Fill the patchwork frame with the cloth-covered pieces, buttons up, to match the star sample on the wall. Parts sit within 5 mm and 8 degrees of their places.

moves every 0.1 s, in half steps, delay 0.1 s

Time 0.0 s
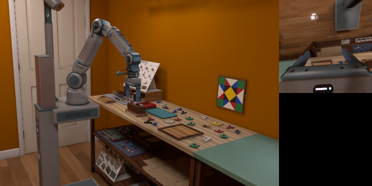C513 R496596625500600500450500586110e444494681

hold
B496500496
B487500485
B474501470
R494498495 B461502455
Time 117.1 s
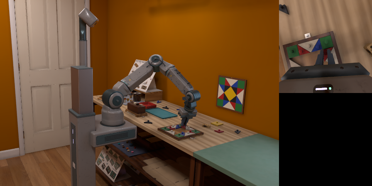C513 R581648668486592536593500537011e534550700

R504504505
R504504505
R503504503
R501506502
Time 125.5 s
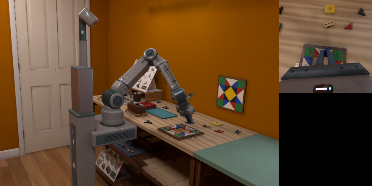C513 R590640658542582538568500426011e528542697

R499532482e526522490
R498522494
R500512500
hold
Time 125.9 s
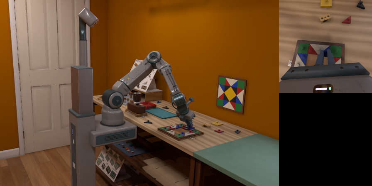C513 R590645655542582538567500426011e532545696

hold
R498500501
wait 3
R500504500
R501508498
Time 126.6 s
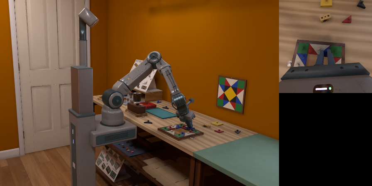C513 R590646656542582538567500426011e532545696

R501510498
R500510500
R502508501
R504506501500502500500
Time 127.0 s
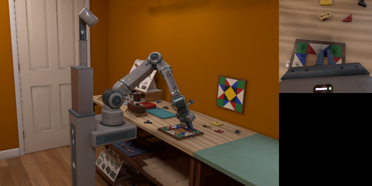C513 R590648655542582538567500426011e533546696

R506504500
R504504501
R502506501
R500508500
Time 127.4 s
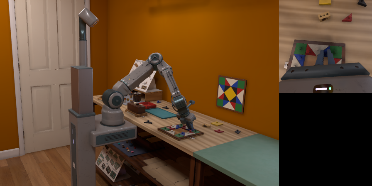C513 R592649655542582538567500426011e534547696

hold
hold
R500502500498500501510
R500502500498500501508
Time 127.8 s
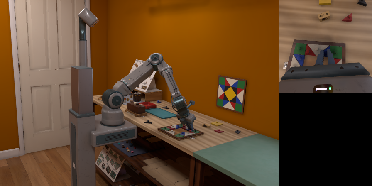C513 R592649655542582538567500425016e534547696

hold
hold
R500494500
R500486500
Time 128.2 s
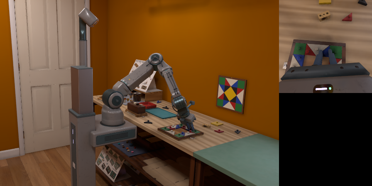C513 R592649655542583537567500426019e534547696

R502474499
R509462501
R530456501499500502500e487490506
R557458501495500506500e501508510
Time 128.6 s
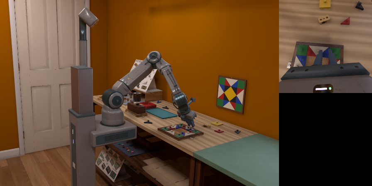C513 R594642656542583537567500425019e531544696

R581468505492500509508e516524510
R594478505492500509500e528536504
R600488505492500509500e539548497
R602498505492500509500e545556490
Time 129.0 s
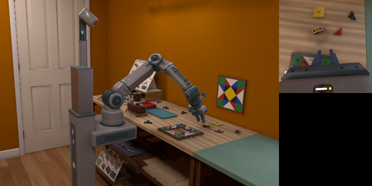C513 R613637656536588532567500426027e537551697

R598506506492500509500
R592516506492502509500
R578524503494502506500
R559532501495500504500
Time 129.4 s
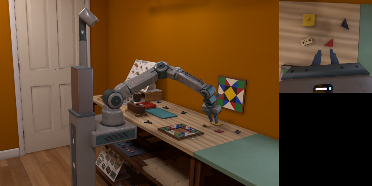C513 R632639657530592527566501425027e546564693

R535530500
R515524500
R504514501
R500506500
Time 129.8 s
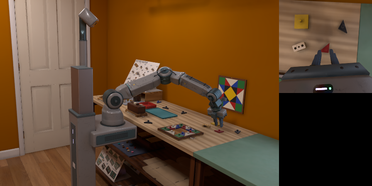C513 R637645657529592526567500426027e549569690

hold
hold
R500500500
R502506501
R505516503
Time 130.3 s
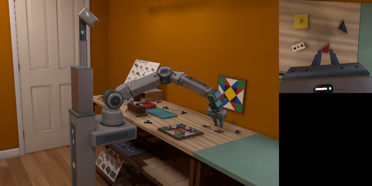C513 R637645657529592526567500425027e549569691

R508524506e507520504
R508526506e509524503
R506522506
R503516503
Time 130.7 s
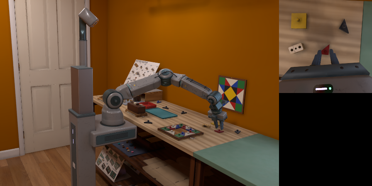C513 R639649658529592526567500426027e551573691

R503508503
hold
hold
R500500500500500500472
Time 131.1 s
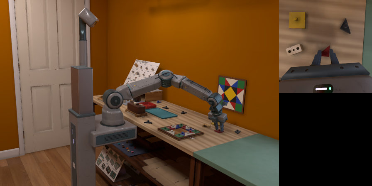C513 R639651659529592526567500426027e551574691

hold
hold
hold
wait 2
R500488500
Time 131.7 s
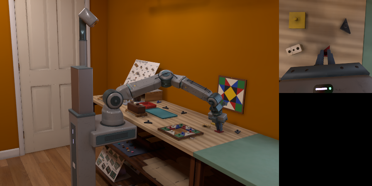C513 R639651659529592526567500426011e551574691

R499476498
R491464497500494500500
R478460496500488500500
R465460494500478500500
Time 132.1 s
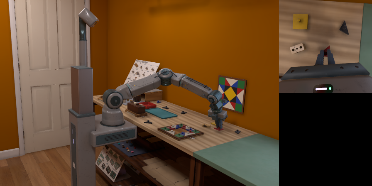C513 R638646659528592527569500427011e550572691

R455466491500470500500
R448474489501464502500e488472493
R444478488501462502500e490476495
R442482488501462502500
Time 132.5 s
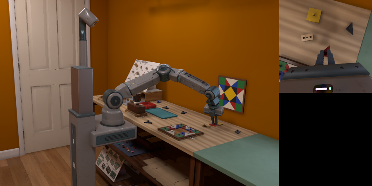C513 R627639656521592533585500448011e547563689

R442484486500462500500
R439488485500462500500
R440488487501462502500
R440490487501462502500
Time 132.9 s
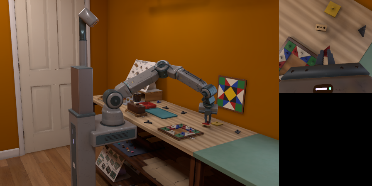C513 R615636654512592537595499470011e545558688

R439492485500462500500e489484499
R439494485500462500500e489486499
R440496487501462502500
R440496483499462502500
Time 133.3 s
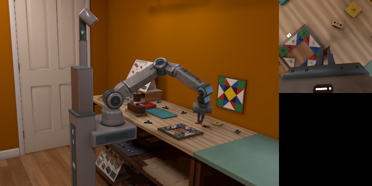C513 R601635651500592539600500501011e541553687

R438498483500462500500
R439500485500462500500
R438500483501462502500
R440502483499462502500e490488503
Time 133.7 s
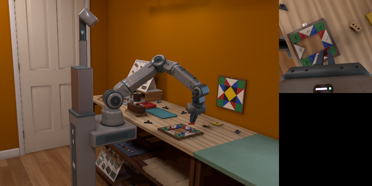C513 R588635647489592538596500529011e539549686

R438504483500464500500e489488505
R439508485500464500500
R440510483500462500500
R442516482499464502500
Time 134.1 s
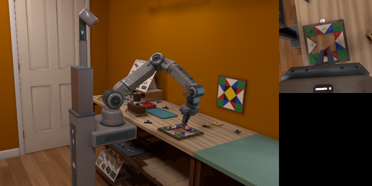C513 R576636644481592534586499550011e537547687

R447520485499468502500
R459532489500478500500
R472540492500488500500
R486536496
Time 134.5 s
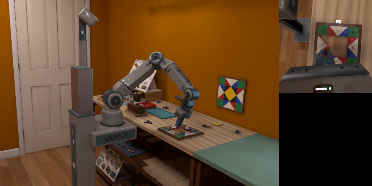C513 R566641642474592530575500567011e535545686

R498524499500498500500e512516505
R500512500
hold
R500502500
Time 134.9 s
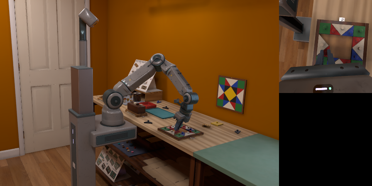C513 R566646641473592529573500568011e537548687

hold
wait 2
R502502499
R502506499
R502510499
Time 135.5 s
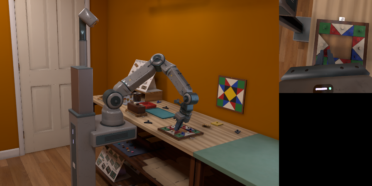C513 R566647641474592529573500568011e538548686

R499512498
R499510496
R496506495
R496504493
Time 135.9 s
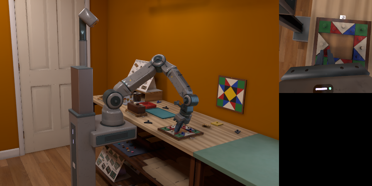C513 R566649640474592529574500568011e539549686

R496504495
R497504497
R498506501
hold
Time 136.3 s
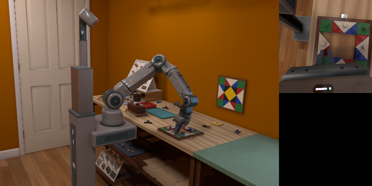C513 R565650640474592529574500568011e539549685

R500502500
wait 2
R500502500500500500510
R500502500500500500508
hold
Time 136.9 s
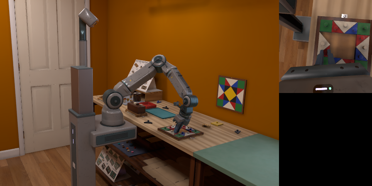C513 R565650640473592529574500568021e539550685

hold
R500494500
R500486500
R499472504
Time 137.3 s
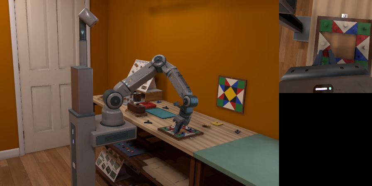C513 R565650640473592529574500568019e539549685

R495460510
R481456527500502500500
R465458548e449456539
R452464569500504500508e437454548
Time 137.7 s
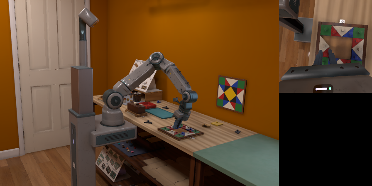C513 R563642642474592529574500567019e534544687

R445472580e427452549
R442482585500504500500
R440488585500504500500
R438492586501504502500
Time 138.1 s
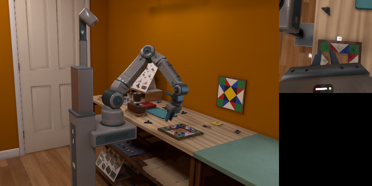C513 R552636658475592530576499565027e519534697

R438496586501504502500e419468531
R441502587500504500500e421472530
R441506587500504500500e423474521
R442512583e429478515
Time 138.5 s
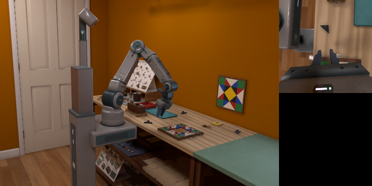C513 R538636679476592530578500563027e497525705

R444520578500504500500e439486512
R453526566e457494515
R467530550
R480530529
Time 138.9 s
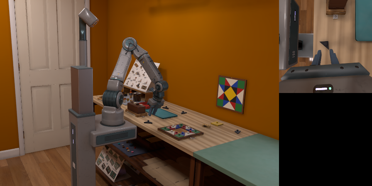C513 R528640694477592531579500561027e488523707

R490526514
R499516502
R502506499501502502500
R500502500
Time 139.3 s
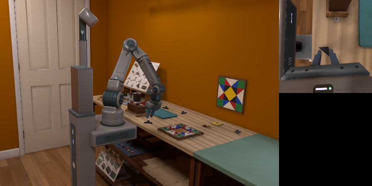C513 R525645698477592531579500561027e490525710

R500500500500500500500
hold
R499504502
R495514506
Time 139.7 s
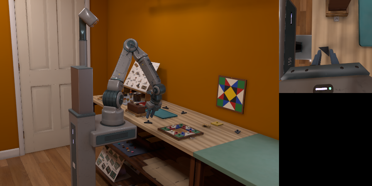C513 R525645698476592531580500561027e490525710

R492522509
R492526509
R492522507
R495514506
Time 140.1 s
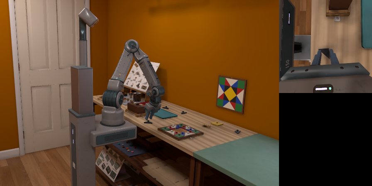C513 R524649699476592531580500561027e492527712

R499508502
hold
hold
hold
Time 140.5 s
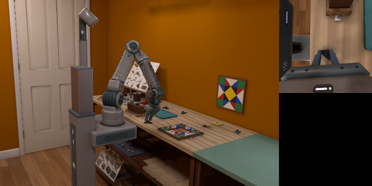C513 R524652700476592531580500561027e493528714

R501500502500500500472
hold
hold
hold
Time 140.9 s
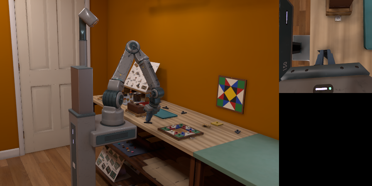C513 R524651700476592531580500561011e493528714

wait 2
R500490500
R501476498
R508460493e473480479
R523452485500502500500e478480475
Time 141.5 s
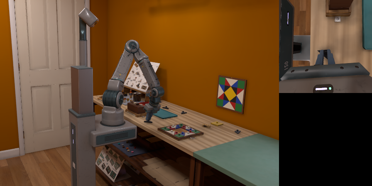C513 R524648700476592531580500560011e490525711

R547450469e502490479
R570452454500504500500e531502486
R586462445e556516493
R593474440500504500500e572526495
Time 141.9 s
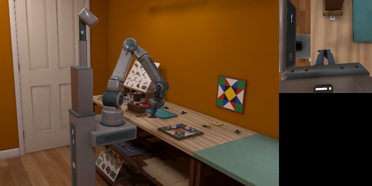C513 R533639694477592531581500559011e491524708

R594484438500506500500e582534494
R596490437500506500500e586538488
R596498437500504500500e589544483
R594506438500504500500e589548477
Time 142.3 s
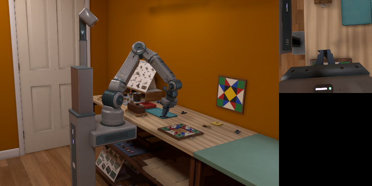C513 R555634679478592532583501556011e513533705

R589516442502504499500e586550474
R580526448501504498500e577552472
R556538464
R532544480499502498500
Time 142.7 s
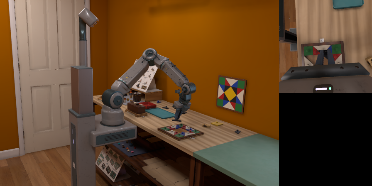C513 R571637668478592533584500554011e526542701

R512538492
R504526499
R500512500
R498504501
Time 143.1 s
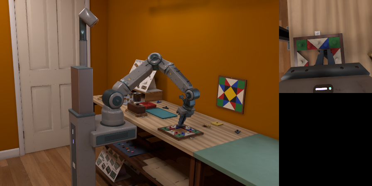C513 R576645665479592533585500553011e533547699

R500502500
hold
hold
hold
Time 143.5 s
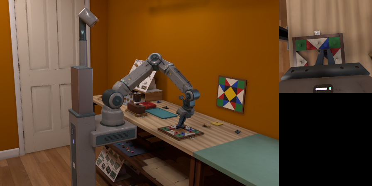C513 R576646665479592533585500553011e533548699

R500502500
R499506498
R499510498
R500512500
R501510504
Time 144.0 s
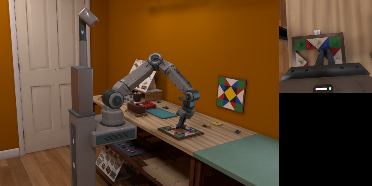C513 R576648665479592533585500553011e534549699

R500506506
R500504506
R502504506
R501506504
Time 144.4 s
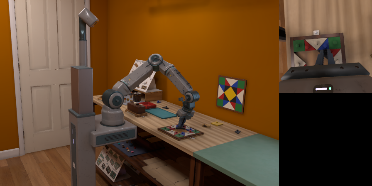C513 R576649666479592533585500553011e534549699

R501506502
R500504500
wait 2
R500502500500500500510
R500502500500500500505
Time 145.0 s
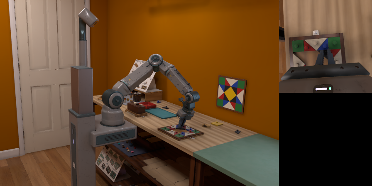C513 R576649666479592533585500553011e534549699

hold
hold
R500494500
R500484500
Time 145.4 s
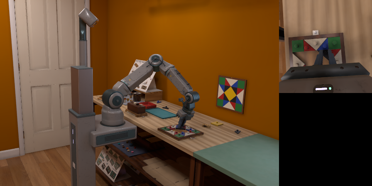C513 R576650666479592533585500553016e534549699

R499472509
R496464522e477482515
R493464546501502502500
R490470578501504502500
